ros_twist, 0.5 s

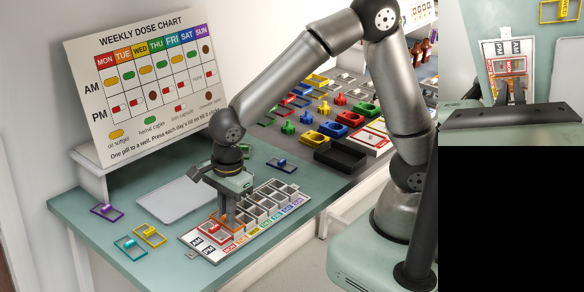R 289 365 901, 0 0 -100, 100 1 0, 11. Base. Camera -356 1006 1616, 62 -60 -51, -70 -72 -1

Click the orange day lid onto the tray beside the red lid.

twist: {linear: {x: 0.000, y: 0.000, z: -0.016}, angular: {x: 0.00, y: 0.00, z: 0.00}}
gripper: {position: 0.007}
cmd_vel: {linear: {x: 0.000, y: 0.000}, angular: {z: 0.000}}
